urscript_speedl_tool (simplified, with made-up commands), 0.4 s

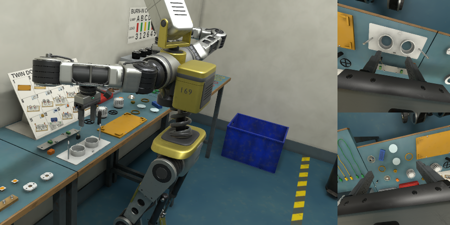R 0 444 1699, 0 100 0, -41 0 -91, 110. L -265 580 1203, 0 100 0, -43 0 -90, 62. Base. Camera 713, 5 38 92, 99 -13 0

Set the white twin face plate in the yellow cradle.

right: speedl(in_tool([0.000, 0.000, 0.000, 0.00, 0.00, 0.00]), a=5)
right: rq_move(0)
left: speedl(in_tool([0.011, 0.026, 0.045, 0.00, 0.00, 0.00]), a=5)
left: rq_move(111)
set_base([0.000, 0.000, 0.000])
